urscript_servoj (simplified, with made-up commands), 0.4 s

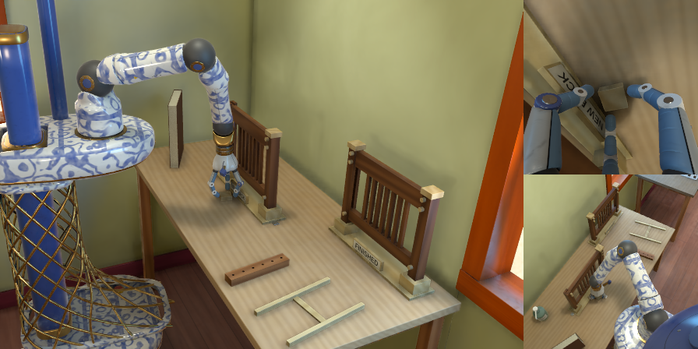R joints 33 68 34 112 91 -32 118, 467 -24 726, 5 -3 -100, -65 76 -5, 56, tips 0 -36 146, 31 18 146, -31 18 147. Torso joints 591. Base. Camera 6 -1686 1635, 30 85 -44, 95 -32 4
servoj([0.5723, 1.1868, 0.6016, 1.9470, 1.5950, -0.5600, 2.0540])
rq_move(154)
set_thumb([0.000, -0.036, 0.146])
set_index([0.031, 0.018, 0.146])
set_middle([-0.031, 0.018, 0.147])
set_torso([0.591])
set_base([0.000, 0.000, 0.0000])

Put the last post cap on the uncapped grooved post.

servoj([0.5564, 1.2178, 0.5818, 1.9254, 1.5633, -0.5484, 2.0785])
set_index([0.032, 0.018, 0.146])
